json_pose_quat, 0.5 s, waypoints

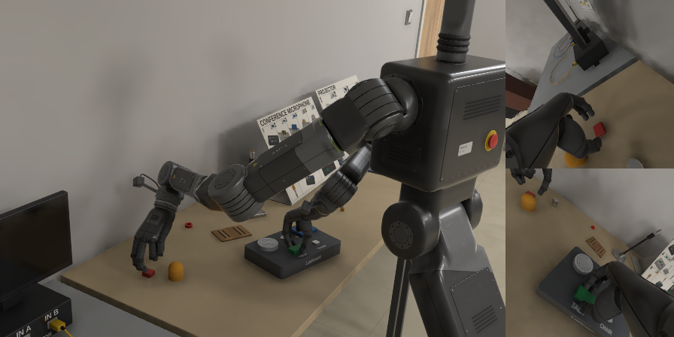R 277 129 59, 1 -1 -100, 100 10 1, 19, tips 16 28 124, 23 62 125, 7 61 125, -10 43 55, -22 42 50. L 459 472 41, 0 0 -100, 43 -90 0, 42, tips 15 -18 124, 24 -75 125, 6 -75 125, -10 -40 66, -21 -39 60. Base. Camera -694 1148 799, 70 -62 -35, -65 -76 5
{"right": {"position": [0.277, 0.129, 0.059], "rotation": [0.008, 0.671, 0.741, -0.003], "gripper": 0.019, "thumb": [0.016, 0.028, 0.124], "index": [0.023, 0.062, 0.125], "middle": [0.007, 0.061, 0.125], "ring": [-0.010, 0.043, 0.055], "little": [-0.022, 0.042, 0.050]}, "left": {"position": [0.459, 0.472, 0.041], "rotation": [0.001, -0.976, -0.218, 0.000], "gripper": 0.042, "thumb": [0.015, -0.018, 0.124], "index": [0.024, -0.075, 0.125], "middle": [0.006, -0.075, 0.125], "ring": [-0.010, -0.040, 0.066], "little": [-0.021, -0.039, 0.060]}, "base": [0.000, 0.000, 0.000]}

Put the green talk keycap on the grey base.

{"right": {"position": [0.277, 0.129, 0.058], "rotation": [0.008, 0.663, 0.748, -0.004], "gripper": 0.024, "thumb": [0.016, 0.025, 0.124], "index": [0.024, 0.065, 0.126], "middle": [0.006, 0.063, 0.126], "little": [-0.021, 0.041, 0.051]}, "left": {"position": [0.458, 0.472, 0.041], "thumb": [0.015, -0.019, 0.125], "index": [0.024, -0.074, 0.125], "middle": [0.006, -0.074, 0.125], "ring": [-0.011, -0.040, 0.066]}}
